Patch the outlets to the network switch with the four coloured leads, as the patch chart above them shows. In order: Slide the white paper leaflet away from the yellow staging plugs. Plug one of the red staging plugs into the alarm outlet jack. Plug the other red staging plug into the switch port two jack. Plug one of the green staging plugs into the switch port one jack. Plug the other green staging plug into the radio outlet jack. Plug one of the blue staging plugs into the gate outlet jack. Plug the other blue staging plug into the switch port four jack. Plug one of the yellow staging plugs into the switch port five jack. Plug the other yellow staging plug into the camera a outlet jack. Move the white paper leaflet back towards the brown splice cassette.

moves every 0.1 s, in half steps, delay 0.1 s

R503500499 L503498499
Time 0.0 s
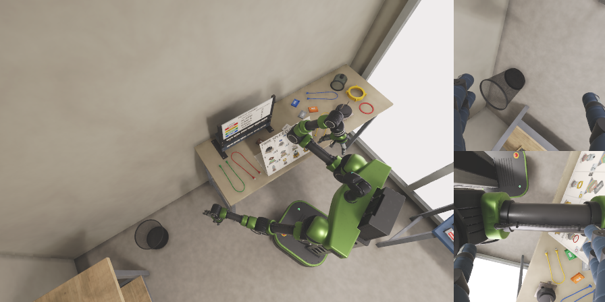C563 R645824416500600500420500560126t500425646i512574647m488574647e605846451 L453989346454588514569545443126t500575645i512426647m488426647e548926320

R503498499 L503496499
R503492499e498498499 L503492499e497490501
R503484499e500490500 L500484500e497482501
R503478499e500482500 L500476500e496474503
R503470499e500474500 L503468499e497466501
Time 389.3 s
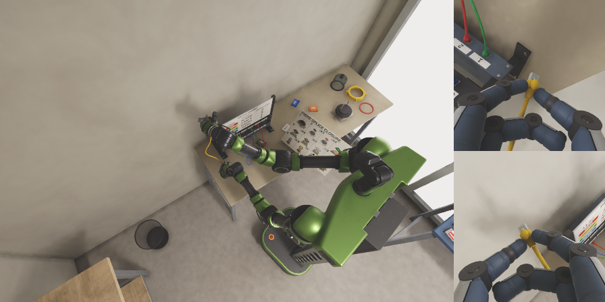C563 R467773435482559578593537493000t500488646i512511647m488478598e565794380 L482891418481570569439547436000t500515647i512491644m488522597e554857321

Lt500483494i500515491
hold
hold
Lt500487495i500518490
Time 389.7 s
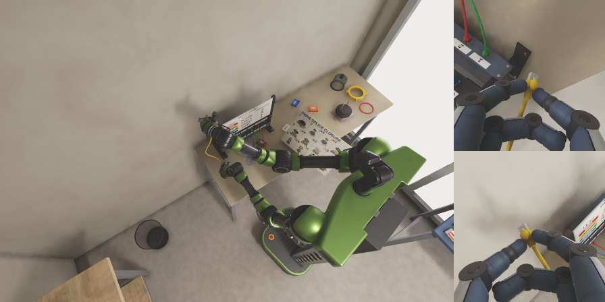C563 R467773435482559578593537493000t500488646i512511647m488478598e565794380 L482891418481570569439547436000t500512647i512489644m488522597e554857321

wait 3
R509498500 L504496502501502503500
R513502502501500503500 L504492502501504507500
R518506504500498504500 L507488503502508514500
R526512506499498506500 L510484503503514521500
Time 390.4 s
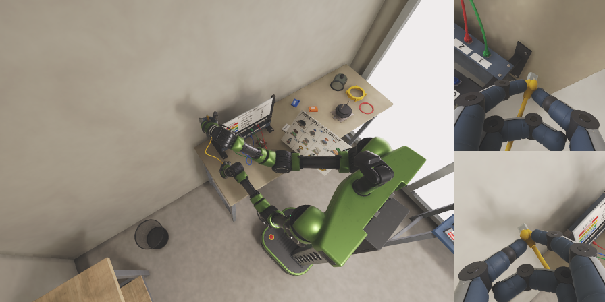C563 R468773435482559578592538493000t500488646i512511647m488478598e566795380 L482890419480569570437546437000t500512647i512489644m488522597e554857321

R539516508500496509500 L512480503504518529500
R547522509500494509500 L511474505505522536500
R552526512500492509500 L513474506504522538500
R556528514501492507500 L514472509503524539500
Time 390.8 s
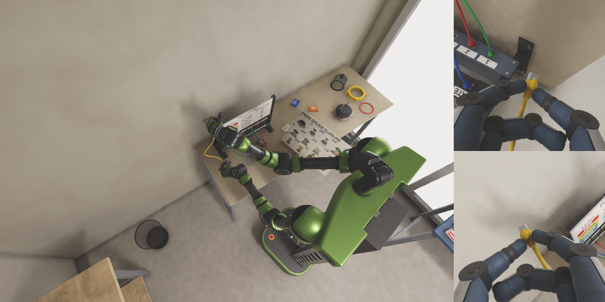C563 R474777436476558578591542496000t500488646i512511647m488478598e569805381 L483887419476563574423534446000t500512647i512489644m488522597e557859318

R559530515501492507500 L514474509501524538500
R564534515502492505500 L514472511501524538500
R567536517503492504500 L514474511500524538500
R567536517503492504500 L516474512499524539500
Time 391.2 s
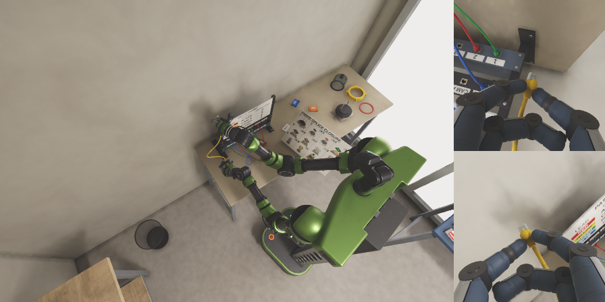C563 R484783439469556577589546502000t500488646i512511647m488478598e576818383 L485882421474557578410515458000t500512647i512489644m488522597e561861313

R567536517502492501500 L519478511497524539500
R569538518502490501500 L518478513497524539500
R567540517503490499500 L520480514495524538500
R568540520504492497500 L521482517495524538500
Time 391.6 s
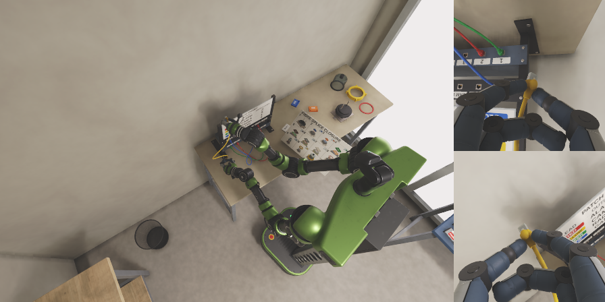C563 R495789442464555576588547508000t500488646i512511647m488478598e585830385 L487878424473552581404492472000t500512647i512489644m488522597e564862310

R566540519504492497500 L523484518495526538500
R566540521502492496500 L523488518493526537500
R564542520503492495500 L523490518493526537500
R564542520503492495500 L523492518492524536500
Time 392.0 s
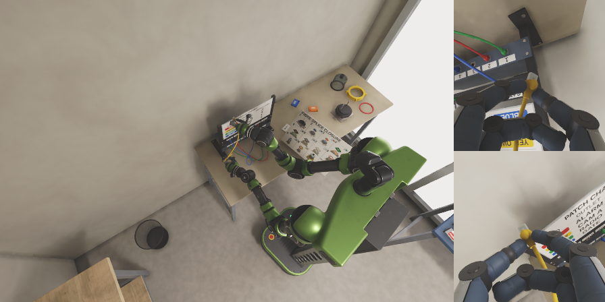C563 R506797446461554574588545513000t500488646i512511647m488478598e595840387 L491876427474549583406469488000t500512647i512489644m488522597e565862308

R564544520503492495500 L523494518492524536500
R561544521503494495500 L522496519492526536500
R560544522502494492500 L524496520492526536500
R560544522502494492500 L522496519492526536500
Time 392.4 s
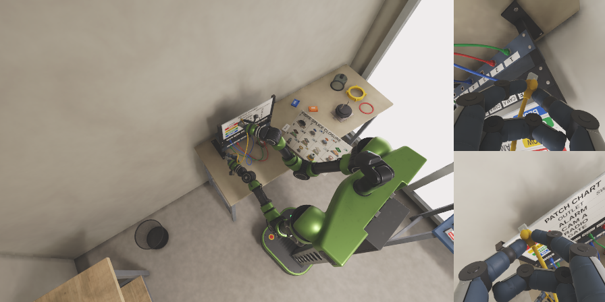C563 R517805449459554574589542518000t500488646i512511647m488478598e606847389 L495875431476548584414449505000t500512647i512489644m488522597e566862307

R560544522502494492500 L524498520490526535500
R560544522502494492500 L523498518490526535500
R558544522500494491500 L524498518490526535500
R558546522500494491500 L523498518492526536500
